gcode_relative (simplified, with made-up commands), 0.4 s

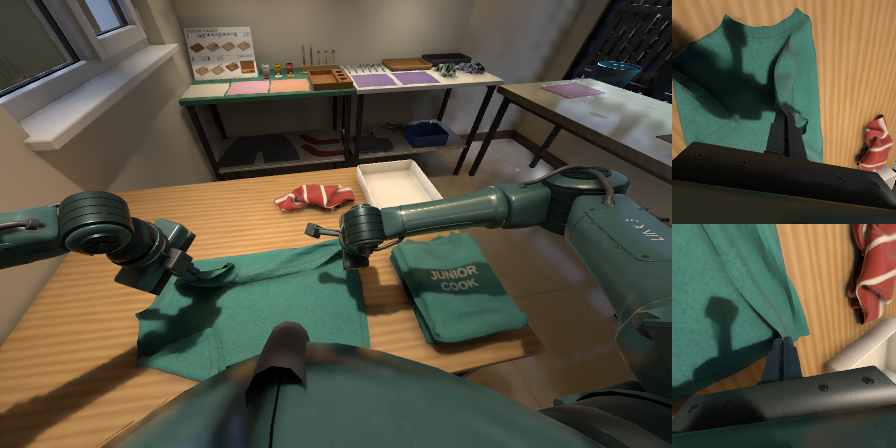R 463 -104 843, 48 0 -88, 87 -8 48, 2. L 415 225 900, 26 -6 -96, 86 -43 26, 3. Base. Head -10 46. Camera 108 -14 1311, 68 -12 -72, -17 -99 0

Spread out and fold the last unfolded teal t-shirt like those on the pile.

T1 G91 G1 X-9.6 Y0.4 Z-13.7 A-0.1 B-7.0 C0.0 S0.0
T2 G91 G1 X-21.8 Y2.6 Z-49.7 A-1.0 B-2.9 C-6.9 S1.5
